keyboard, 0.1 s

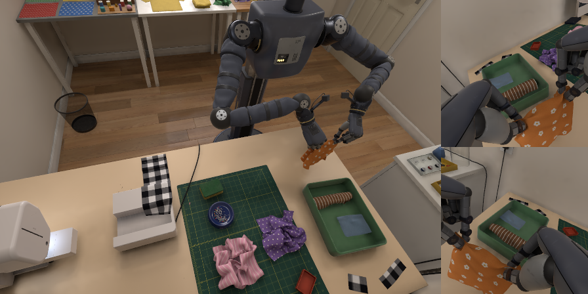R 475 730 560, 34 93 9, 39 -5 -92, 0, tips 16 36 126, 17 51 125, 6 45 62, -10 43 56, -22 42 51. L 576 730 588, -34 93 -9, -12 5 99, 0, tips 17 -38 125, 17 -50 125, 6 -45 63, -10 -43 56, -22 -42 51. Base. Camera 1677, 6 81 58, 100 -8 0

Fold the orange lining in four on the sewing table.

R> d2 r3 s7 k1 L> d2 r4 s7 k1
